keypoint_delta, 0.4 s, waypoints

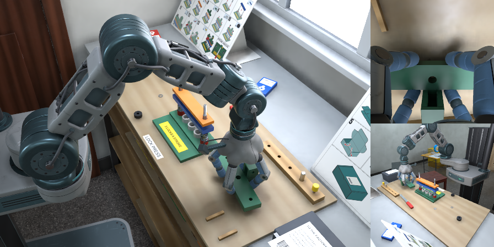R 123 782 679, -1 100 0, 45 0 89, 64, tips 0 -40 157, 40 0 157, 0 42 157, -42 0 157. Base. Camera 826, -1 66 75, 100 2 0

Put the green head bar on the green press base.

R495380510507501514493500488t500523492i467500487m500466486r534500486 B500500500
